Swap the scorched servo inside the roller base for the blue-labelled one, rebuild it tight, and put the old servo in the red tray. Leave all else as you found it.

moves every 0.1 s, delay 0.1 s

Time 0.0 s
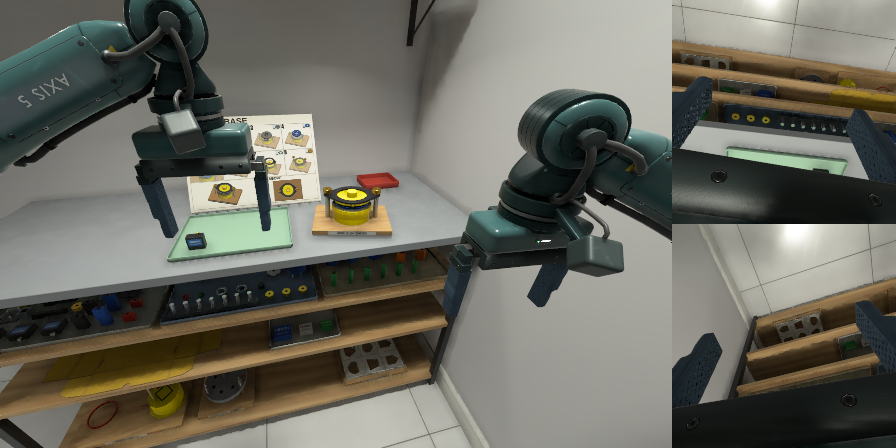C530 R548565307500600501401500488110e612544285 L458546322500600500401500487110e401524286 E492530

hold
R500498500 L500498500
R500492500e500492500 L500492500e500492500
R500483500e500483500 L500483500e500483500
R500477500e500478500 L500476500e500477500
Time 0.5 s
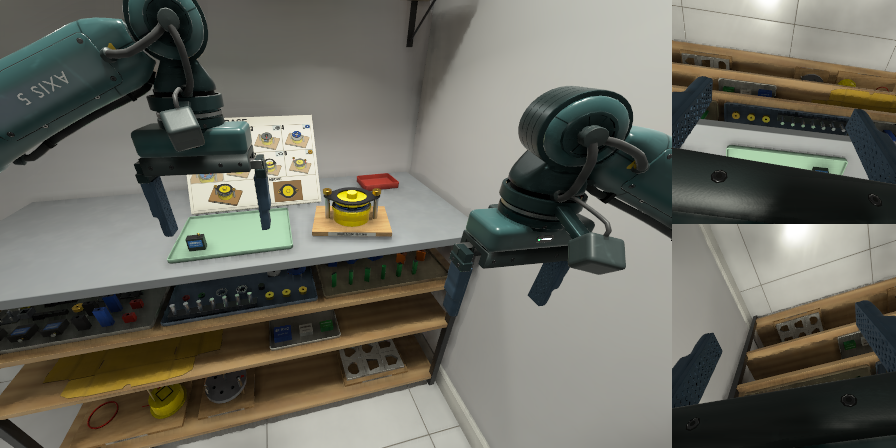C530 R548565307500600501401500488110e612544285 L458545322500600500401500487110e401524286 E492530

R500473500e499476501 L500473500e501475500
R500474500e499476501 L500474500e501476500
R500478500e500478500 L500478500e500478500
R500479500e500478500 L500479500e500479500
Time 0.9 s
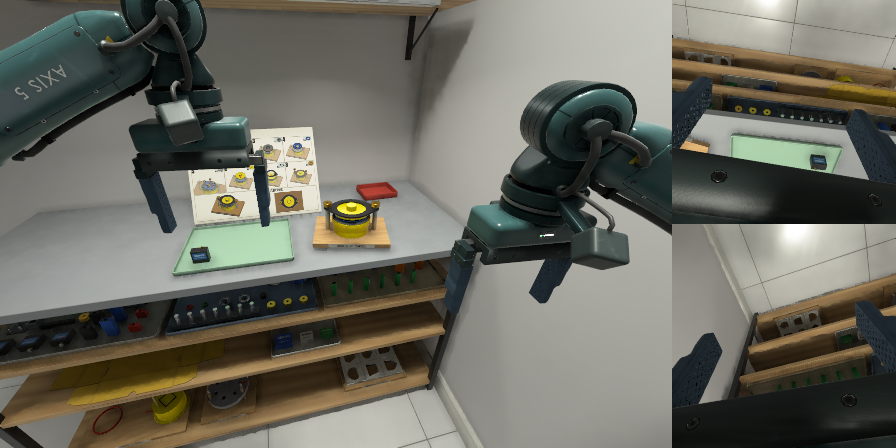C530 R548564307500600501401500488110e611543286 L458544322500600500401500487110e402523286 E492530

R500479500e500479500 L500479500e500479500
R500480500e500480500 L500480500e500480500
R500484500e501482499 L500485500e499482500
R500491500e502487498 L500492500e498488500
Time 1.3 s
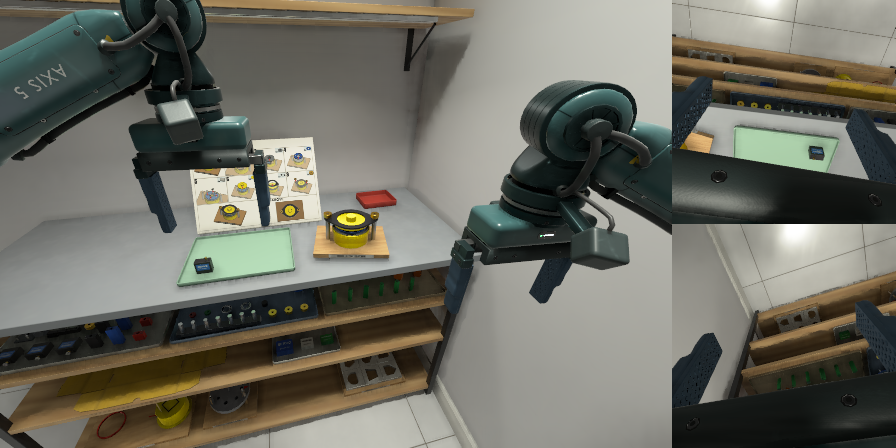C530 R548564307500600501401500488110e611543286 L458544322500600500401500487110e402523286 E492530

hold
hold
hold
hold
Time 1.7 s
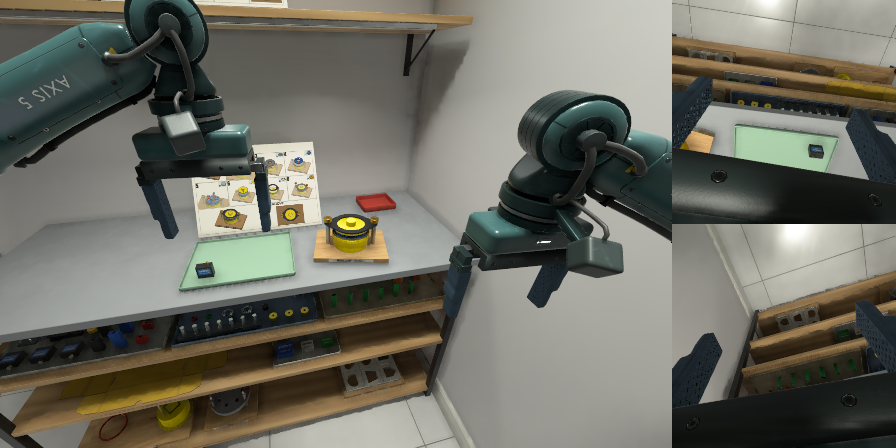C530 R548565307500600501401500488110e612544285 L458546322500600500401500487110e401524286 E492530

hold
B503501504
B511503515
B521506529
B531510542
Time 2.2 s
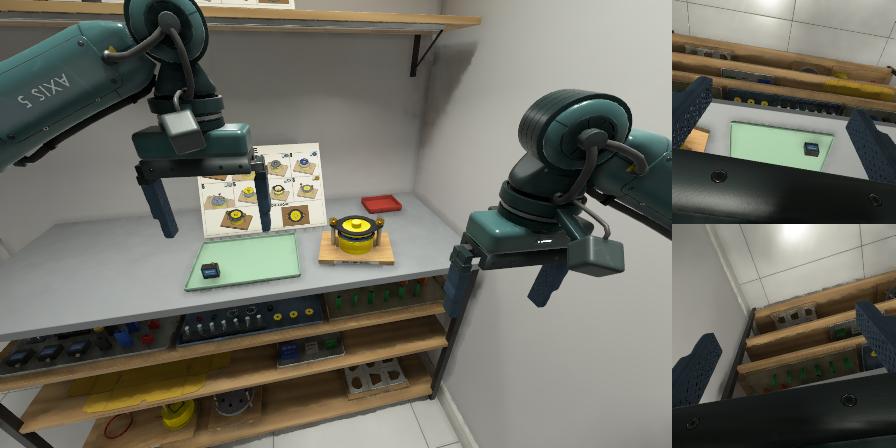C530 R548565307500600501401500488110e611544286 L458545322500600501401500487110e401524286 E492530

B540513553
B546515562
B550517569
B553519573
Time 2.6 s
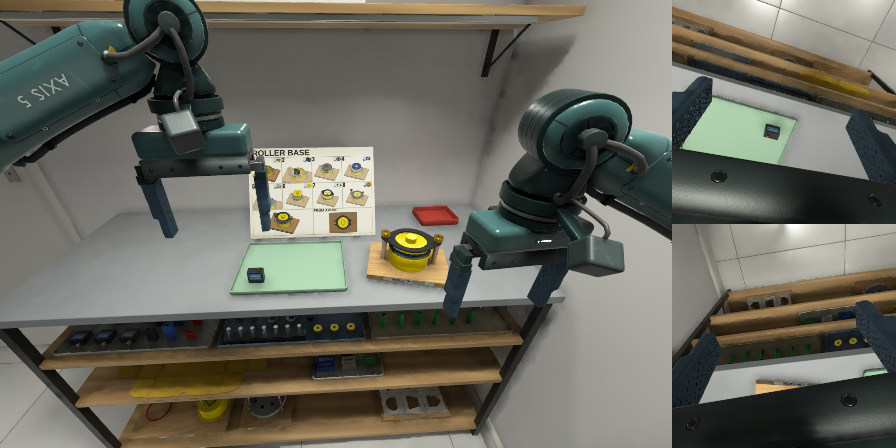C530 R548565307500600501401500488110e614544279 L458546322500600501401500487110e404524285 E492530

B555519575
B555519575
B552518571
B547516565
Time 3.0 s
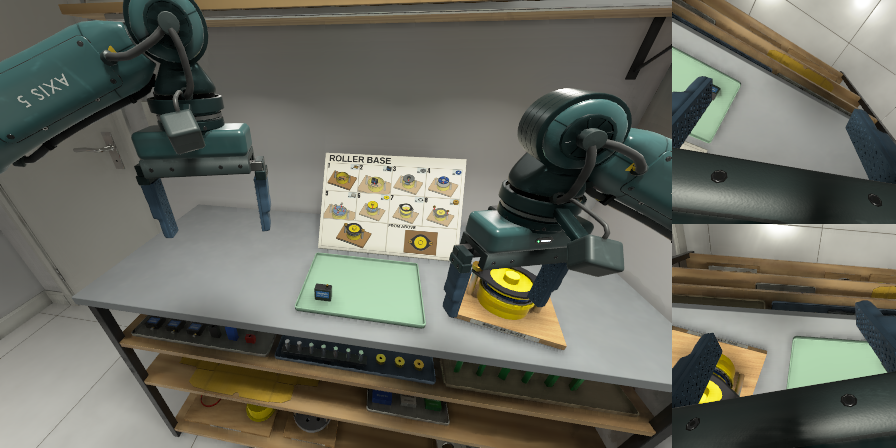C530 R548565307500600500401500488110e612544285 L458546322500600500401500487110e401524285 E492530

B541514557
B533511547
B525508534
B515504521
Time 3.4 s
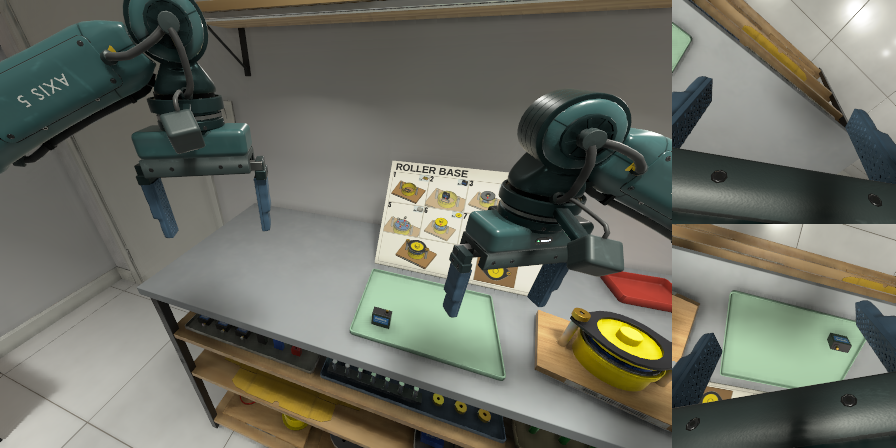C530 R548565307500600500401500488110e613544282 L458546322500600500401500487110e403524285 E492530

hold
hold
hold
hold
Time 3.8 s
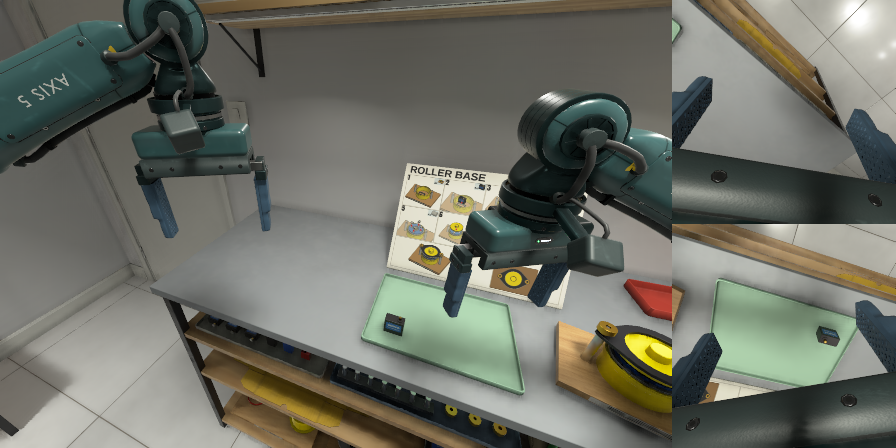C530 R548565307500600501401500488110e611544286 L458546322500600500401500487110e401524286 E492530

hold
hold
hold
E490501
E465504
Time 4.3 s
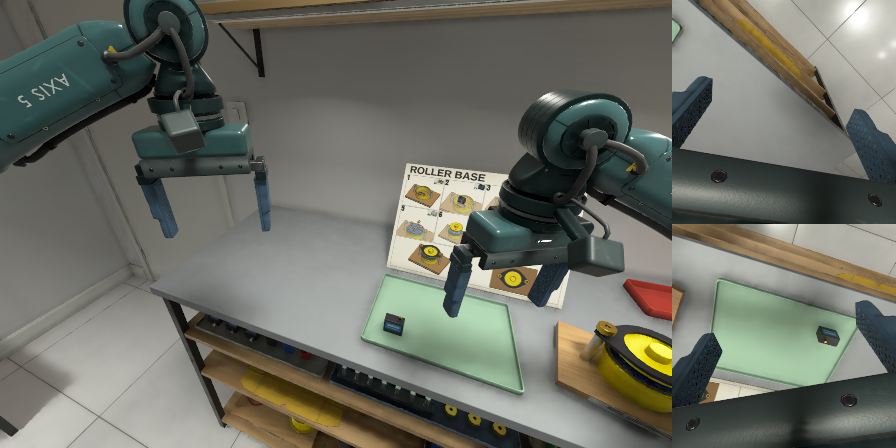C530 R548565307500600501401500488110e612544285 L458546322500600500401500486110e401524285 E492530

E431508
E400512
E384514
E385513
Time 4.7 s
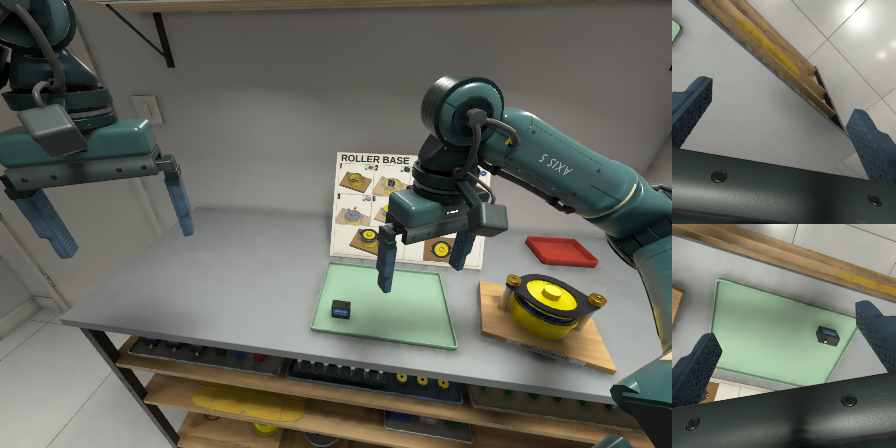C532 R514564320500600500412500453110e582543322 L425544302500600500412500452110e385523248 E471533

E407511
E441506
hold
hold
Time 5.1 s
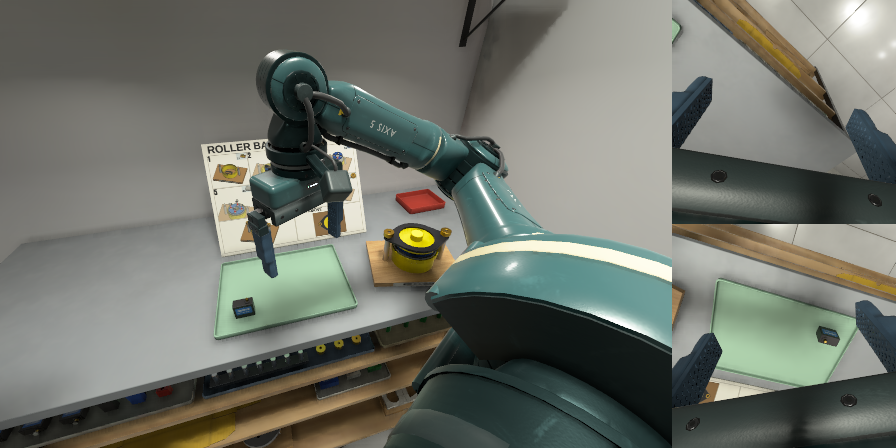C534 R484563321499600500430500428110e547542344 L404543277500600500431500428110e383522213 E453535

hold
hold
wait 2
R505503507500513500500e514492497 Le500500500
R511505514500527500460e527487494
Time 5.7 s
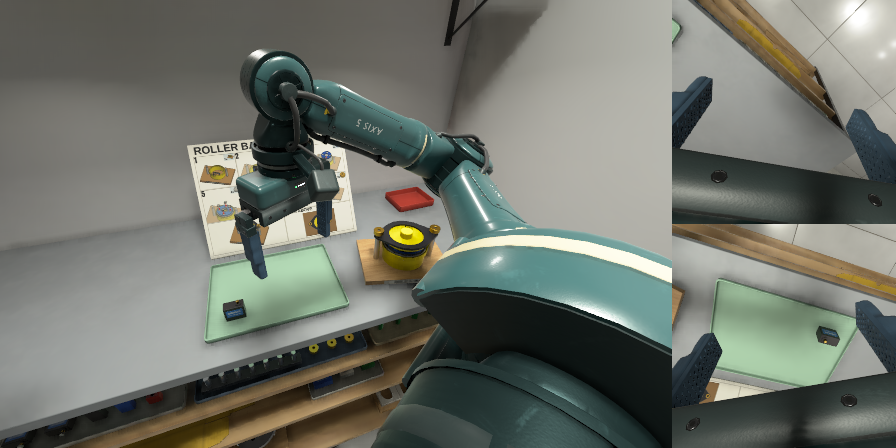C534 R482563321499600500431500428110e547541345 L403543275500600500433500426110e383522211 E452535

R514506518500541500460e529491493
R513507518500551500460e524497493
R513507518500555500460e520501493
R513506518501556500460e519501493
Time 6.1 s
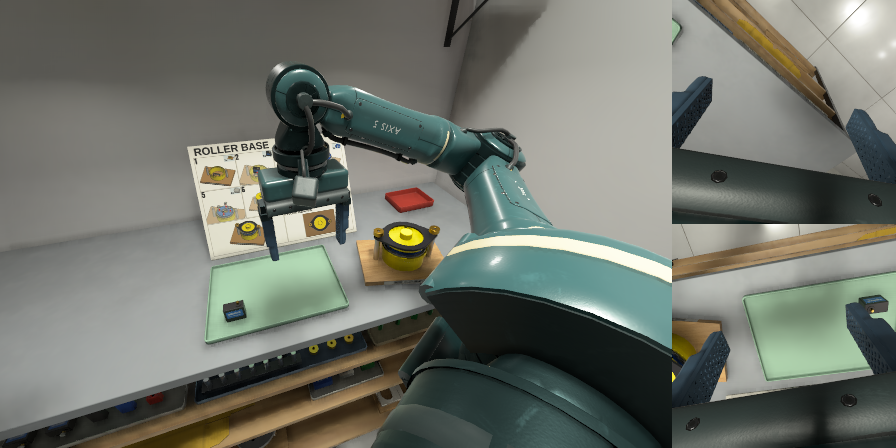C534 R487566328500600500401500485087e558539342 L403544275500600500433500426110e383522210 E452535

R513507518501556499460
R513507518500556500500
R514507518500556500500
R514506518500556500500
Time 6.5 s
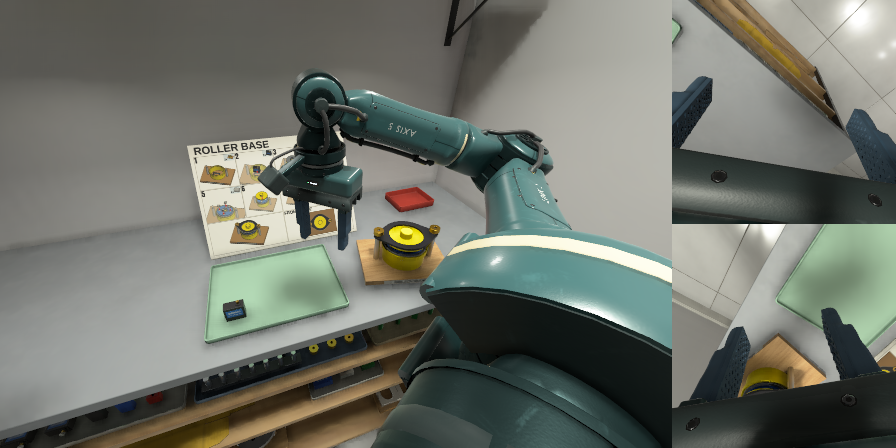C534 R492569335500600500416500555055e563539340 L403544275500600500433500426110e383522211 E452535

R513506518501556500500
R513507518501556499500
R513507518500556499500
R513507518500556500500
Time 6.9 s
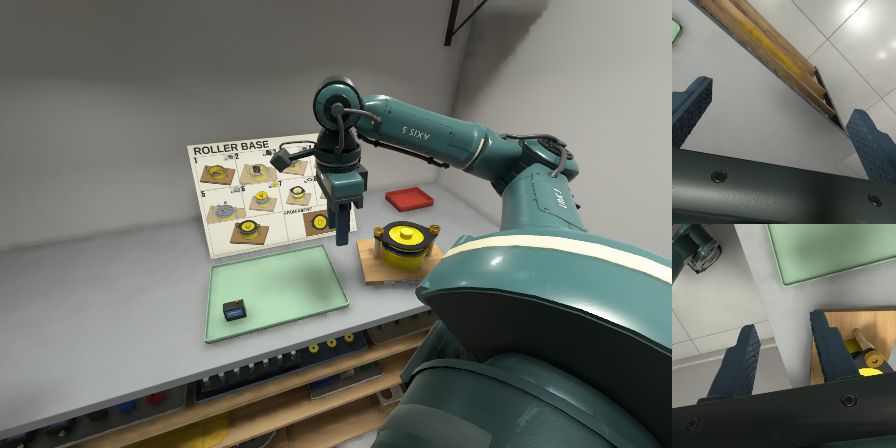C534 R499572344501600500494500600042e571540336 L403544275500600500433500426110e383522211 E452535

R513507518501556500500
R513506518501556500500
R513506518501556500500
R513507518501556500500
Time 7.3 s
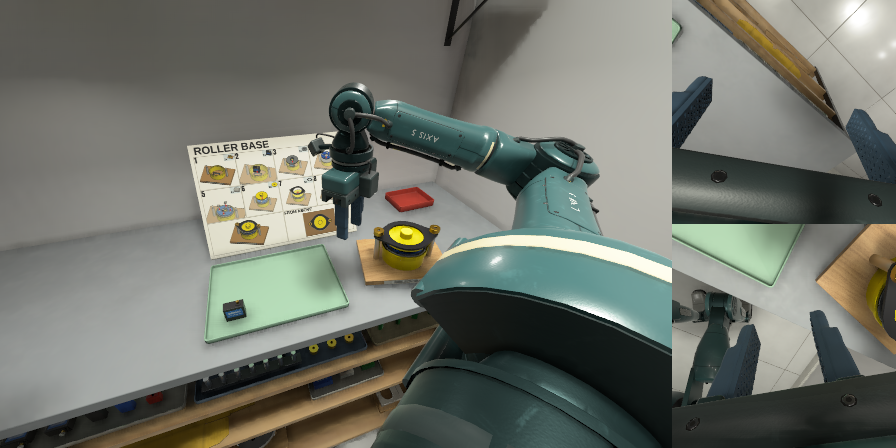C534 R504575351500600500562500578042e574540333 L403544275500600500433500426110e383522211 E452535

R514507518500557500500
R514507518500556499500
R513507518500556499500
R512507517501556500500
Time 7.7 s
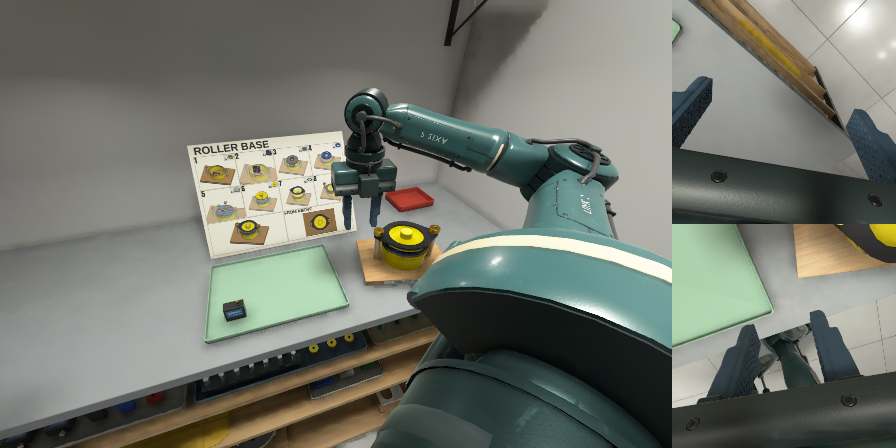C534 R511578359500600499600500496042e578540331 L403544275500600500433500426110e383522211 E452535

R513506518501556500500
R514506518501556499500
R513507518500556499500
R513507518500556500500
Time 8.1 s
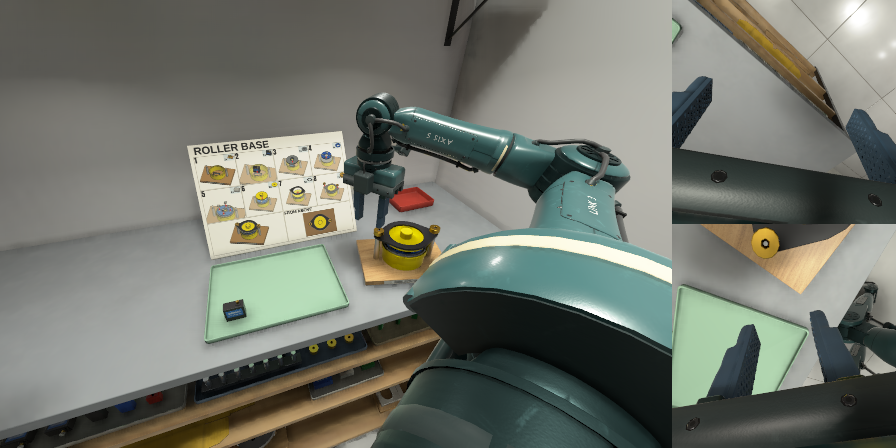C534 R516580366500600500572500430042e580540329 L403544275500600500433500426110e383522211 E452535

R513507518501556500500
R513507518501554500500
R512506516500542500500
R511505514500528499500
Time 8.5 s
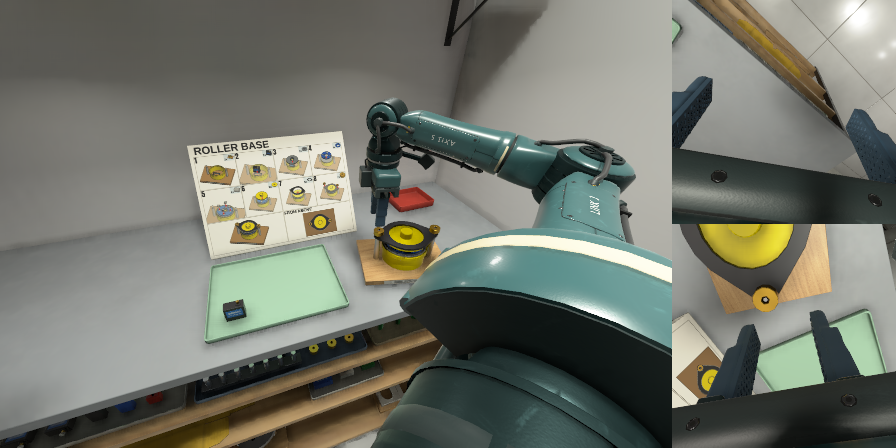C534 R522584375500600500490500401042e581540329 L403544275500600500433500426110e383522211 E452535

R507503509500515499500
hold
hold
hold
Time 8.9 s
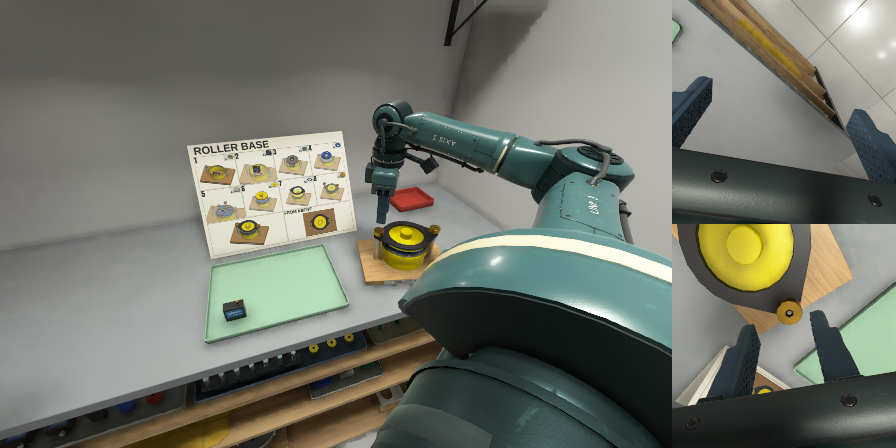C534 R524585378500600500471500404042e580540329 L403544275500600500433500426110e383522211 E452535

hold
R498508499501501500500
R497517498501503501500
R497523498500506500500
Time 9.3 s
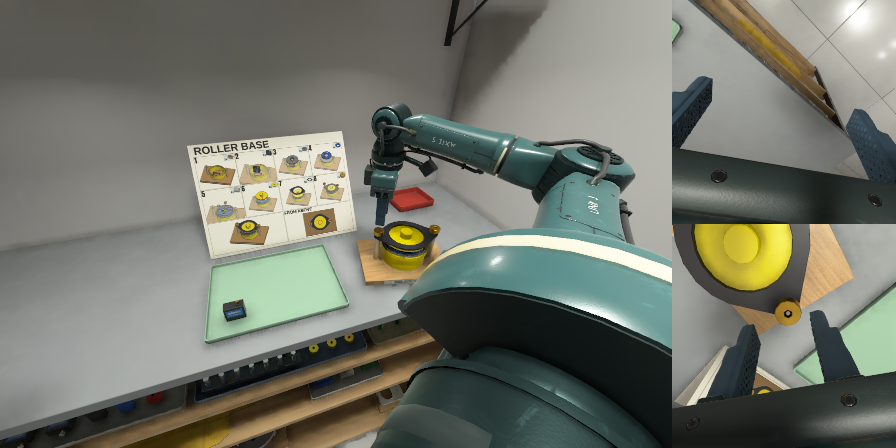C534 R524587378500600500470500405042e581540329 L403544275500600500433500426110e383522211 E452535

R498523498500508500500
R499519499500506500500
R500512500500504500500
R500506500
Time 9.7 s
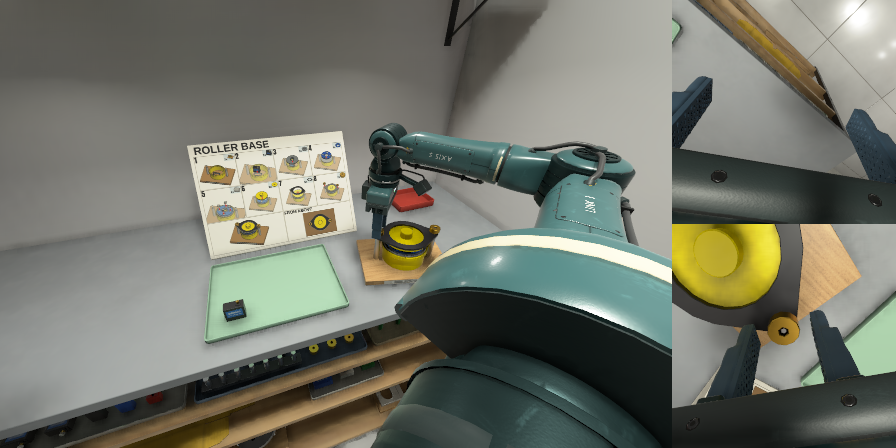C534 R523596377500600500460500408042e581540329 L403544275500600500433500426110e383522211 E452535

hold
hold
R500500500500500501460
R500500500500500500460
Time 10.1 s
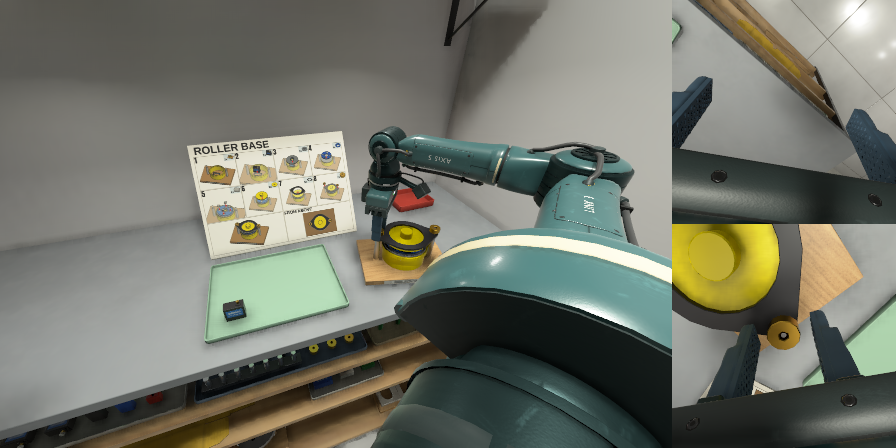C534 R523597377500600500460500408040e581540328 L403544275500600500433500426110e383522211 E452535

R500500500500500500460
hold
hold
hold
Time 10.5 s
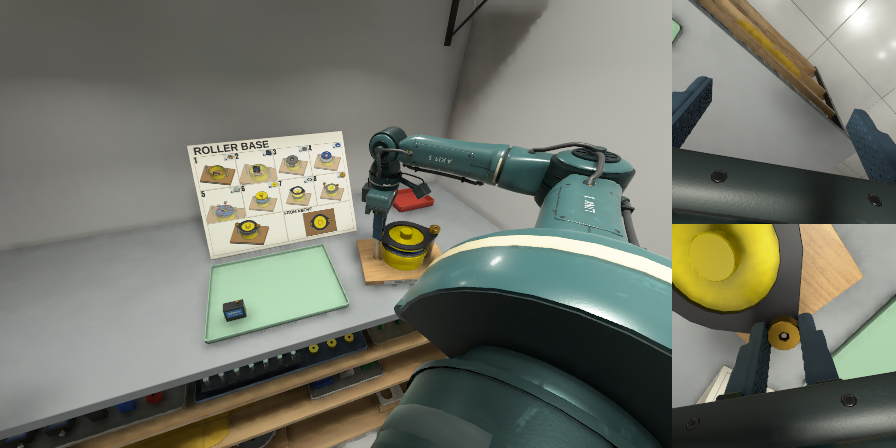C534 R523597377500600500460500408024e581540328 L403544275500600500433500426110e383522211 E452535

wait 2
R499500500500477500500
R499500500500454500500
R499500500500444500500
R499500500500444500500
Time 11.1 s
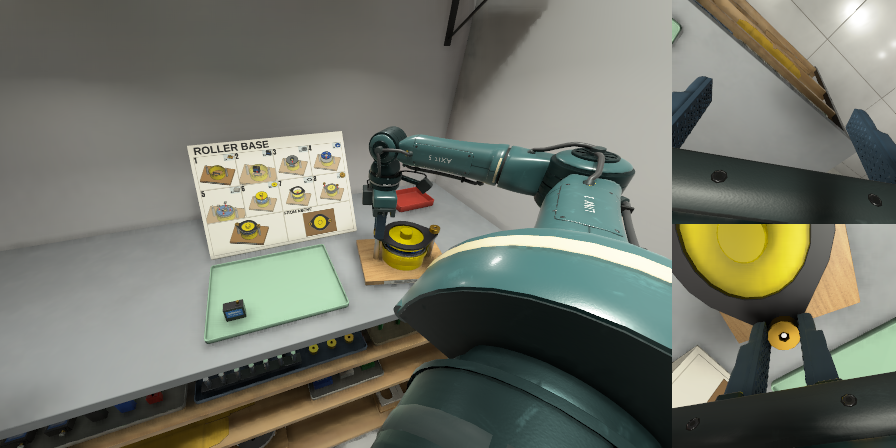C534 R523597377500600501512501401024e581540328 L403544275500600500433500426110e383522211 E452535

R499500500500444500500
R499500500500443500500
R499500500500443500500
R499500500500443500500
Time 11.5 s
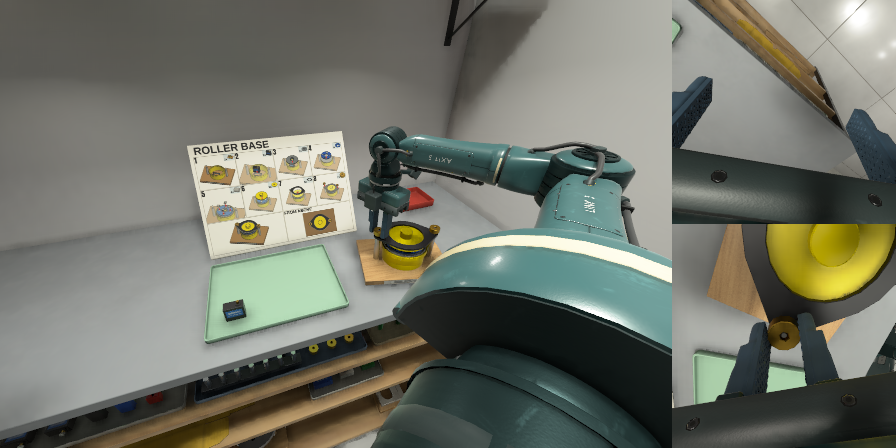C534 R523597377500600501582501443024e581540328 L403544275500600500433500426110e383522211 E452535

R500499499500444500500
R500499499500443500500
R500499499500444500500
R500499500500444500500
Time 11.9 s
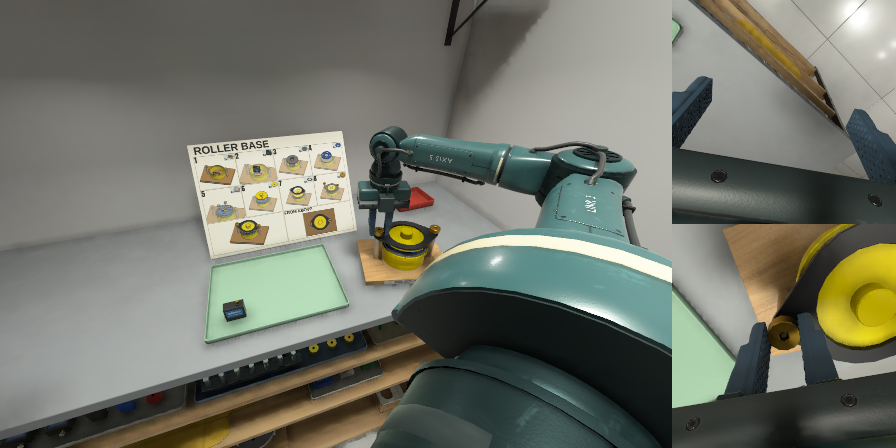C534 R523597377499600501598500522024e581540328 L403544275500600500433500426110e383522210 E452535

R500499500500443500500
R500499500500443500500
R500499500500443499500
R500499500500443499500
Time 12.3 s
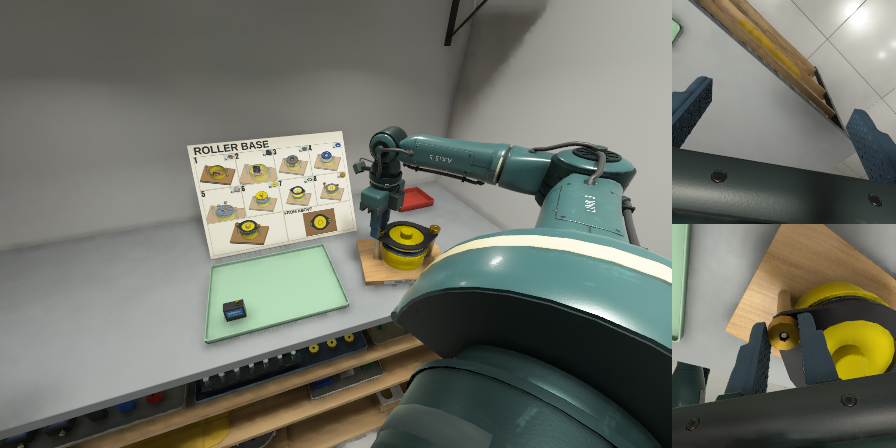C534 R523597377499600500558500582024e581540328 L403544275500600500433500426110e383522210 E452535

R500499500500444500500
R500499500500444500500
R500499500500444500500
R500499500500443500500
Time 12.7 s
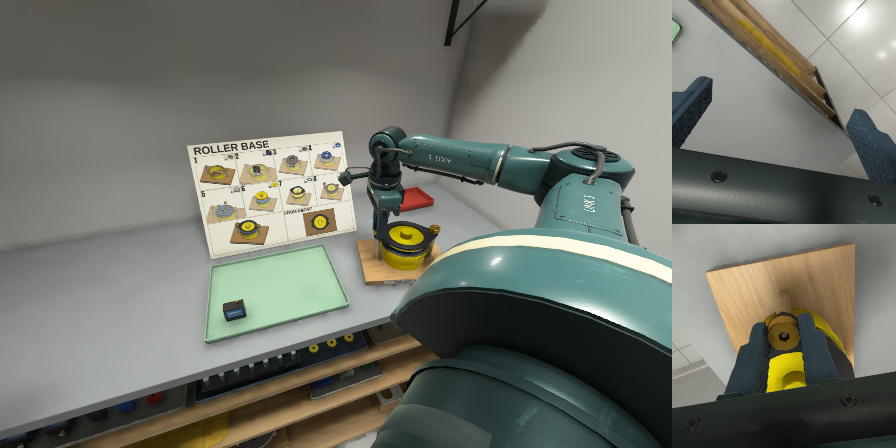C534 R523597377500600500478500598024e581540329 L403544275500600500433500426110e383522210 E452535

R500499500500443500500
R500499500500444500500
R500499500500444500500
R500499500500444500500
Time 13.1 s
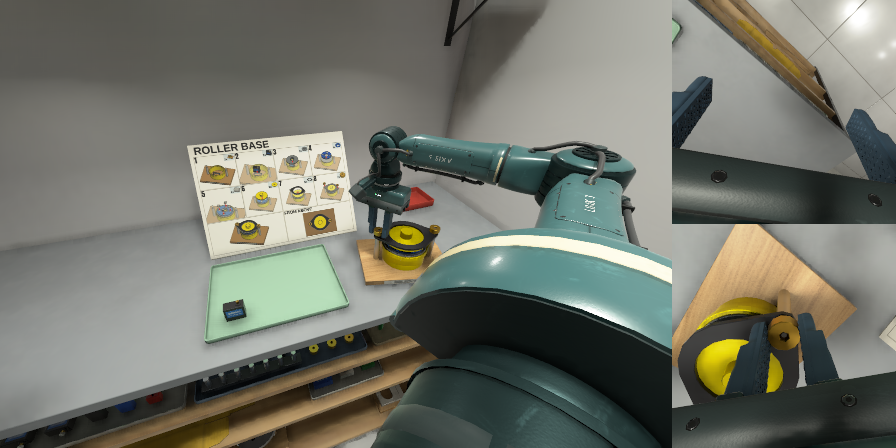C534 R523597377500600501408499540024e581540328 L403544275500600500433500426110e383522210 E452535

R500499500500444500500
R500499500500443500500
R500499500500443500500
R500499500500448500514
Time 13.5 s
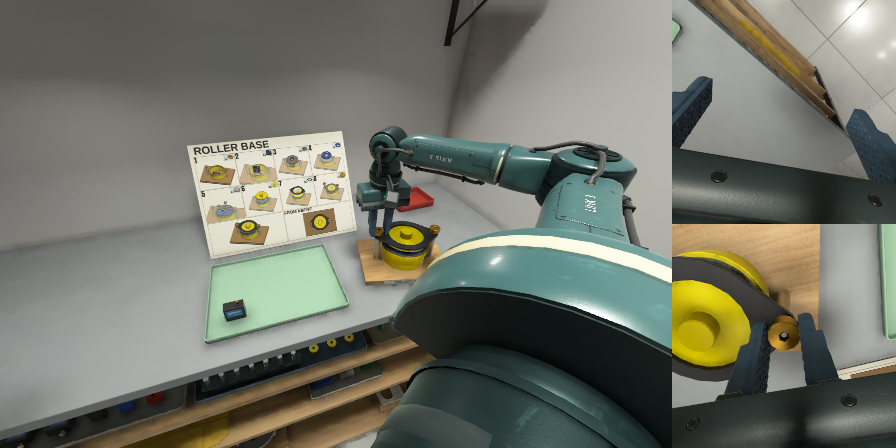C534 R523597377499600501405500468024e581540328 L403544275500600500433500426110e383522210 E452535

R500499500500467500507
R500499500500487500500
R500501500
hold
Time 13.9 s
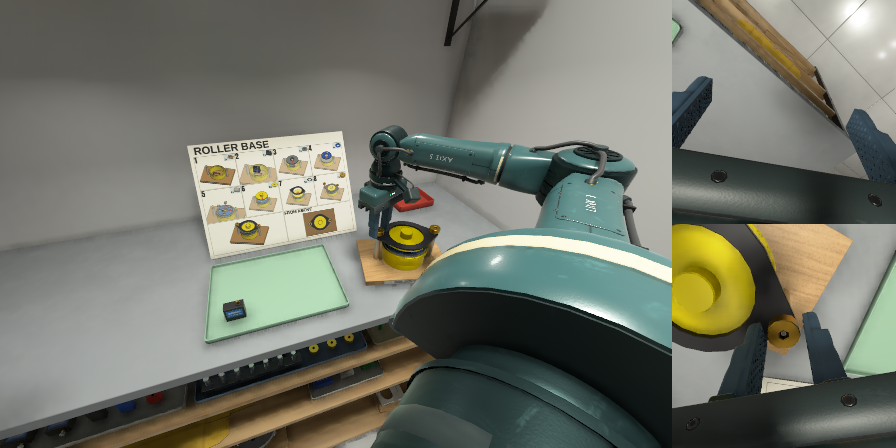C534 R523596377499600501425500434031e581540328 L403544275500600500433500426110e383522211 E452535

hold
hold
R500500500500523500500
R500500500500547500500
R500500500500556500500
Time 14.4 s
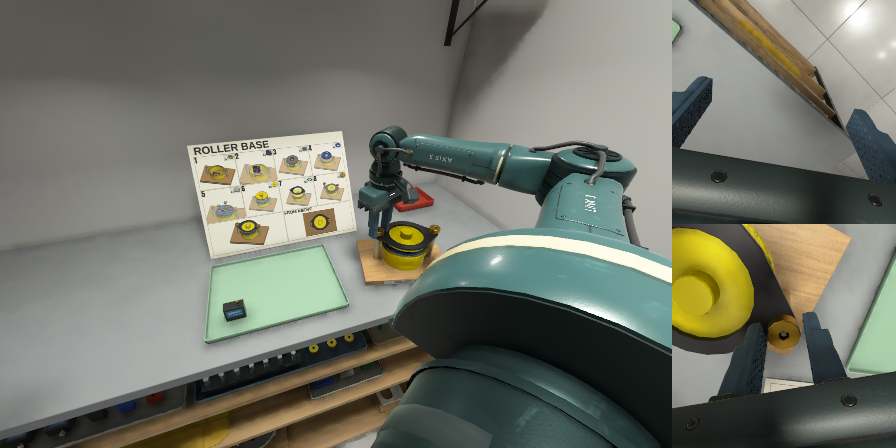C534 R523597377499600501412500452031e581540328 L403544275500600500433500426110e383522211 E452535

R500500500500556500500
R500500500500556500500
R500500500500557500500
R500500500500556500500
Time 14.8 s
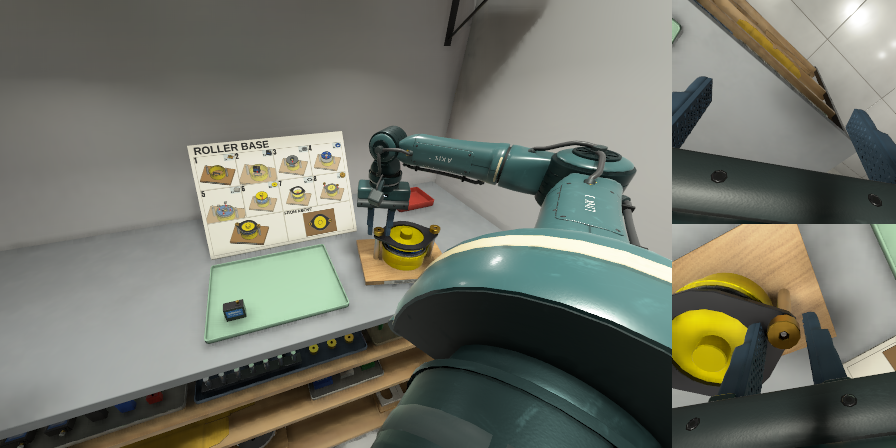C534 R523597377500600501406500533031e581540328 L403544275500600500433500426110e383522211 E452535

R500500500500557500500
R500500500500556500500
R500500500500556500500
R500499500500556500500
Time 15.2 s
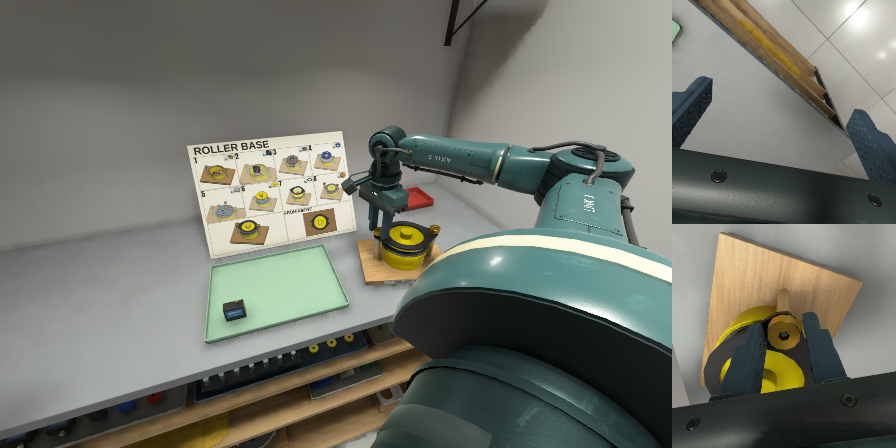C534 R523597377500600500461500592031e581540329 L403544275500600500433500426110e383522211 E452535

R500500500500557500500
R500500500500557500500
R500500500501557500500
R500500500501556500500
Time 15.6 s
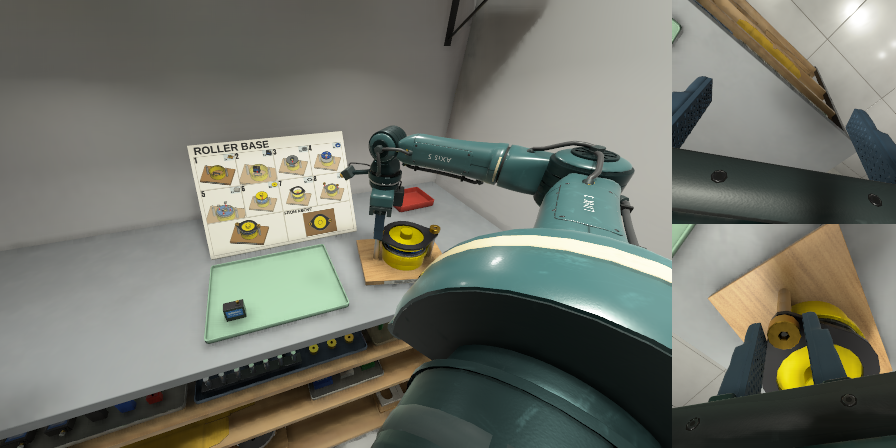C534 R523597377500600500533500594031e581540329 L403544275500600500433500426110e383522211 E452535

R500500500500556500500
R500500500500557500500
R500500500500557500500
R500500500500556500500
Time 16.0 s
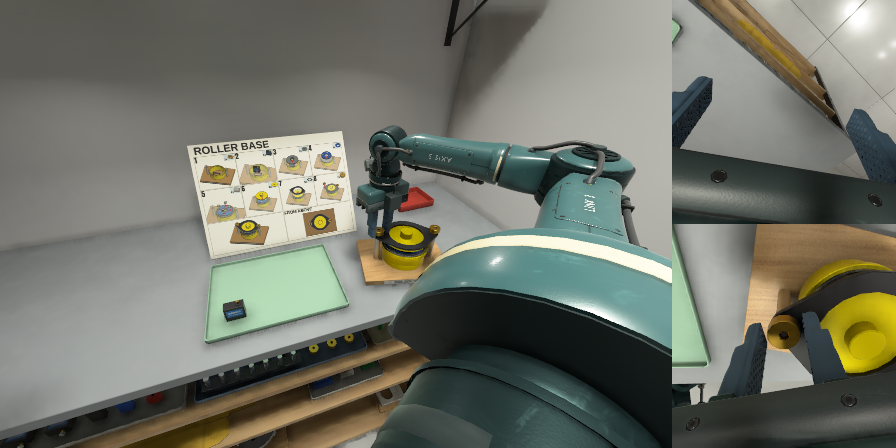C534 R523597377500600500592500538031e581540329 L403544275500600500433500426110e383522211 E452535

R500500500500556500500
R500500500500556500500
R500500500500556500500
R500500500500557500500
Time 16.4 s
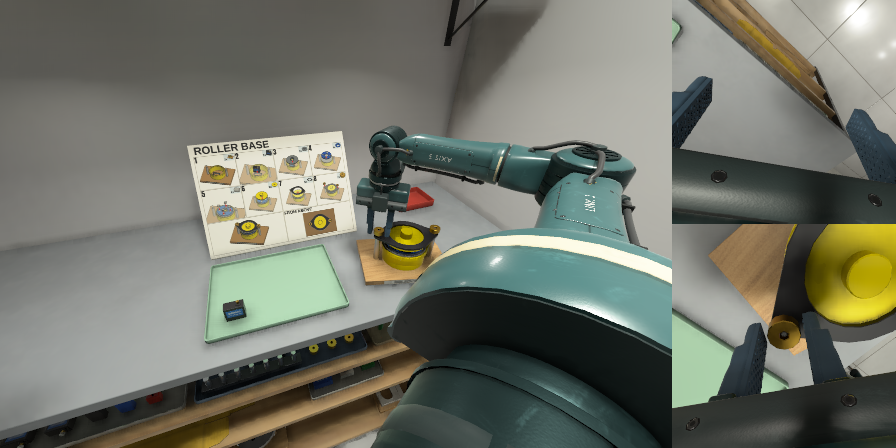C534 R523597377499600500586501448031e581540328 L403544275500600500433500426110e383522211 E452535

R500500500500556500500
R500500500500556499500
R500500500500553499469
R500500500500534500500
